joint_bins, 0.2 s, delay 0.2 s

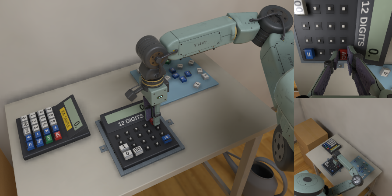R joints 29 109 -81 119 -69 88 -3, 568 225 865, 0 0 -100, 100 6 0, 20. Torso joints 569. Base. Camera -9 459 1510, 70 -26 -67, -38 -92 -4

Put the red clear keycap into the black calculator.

128 128 128 128 128 128 128 75 128 128 128 128
